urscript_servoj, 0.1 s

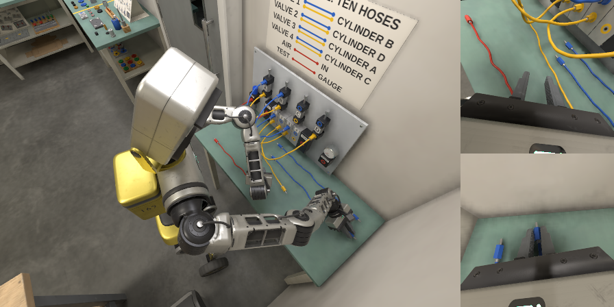R joints 71 17 -121 43 47 -69 -58, 607 -359 17, 33 -72 -62, -91 -41 0, 15. L joints 83 -17 -129 83 75 -103 -13, 373 38 68, 38 69 -61, 87 -49 0, 33. Torso joints 465. Base. Camera 110 -379 986, 16 51 -84, 93 -37 -5
servoj([1.2457, 0.2972, -2.1050, 0.7476, 0.8256, -1.2025, -1.0185]) # right
rq_move(221) # right
servoj([1.4539, -0.2997, -2.2570, 1.4499, 1.3035, -1.8017, -0.2229]) # left
rq_move(180) # left
set_torso([0.465])
set_base([0.000, 0.000, 0.0000])

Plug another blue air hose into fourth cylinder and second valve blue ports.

rq_move(255) # right
set_base([0.000, 0.000, -0.0001])
